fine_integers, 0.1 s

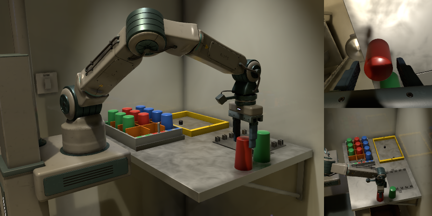R 462 -347 91, 0 0 -100, 17 99 0, 65. Base. Camera -288 -1002 413, 54 81 -21, 83 -56 -3
46240,-34696,9124,2611,31299,-40,6511,0,0,0

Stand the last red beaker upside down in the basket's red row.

46217,-34701,8919,2608,31296,-34,6512,15,-2,-4
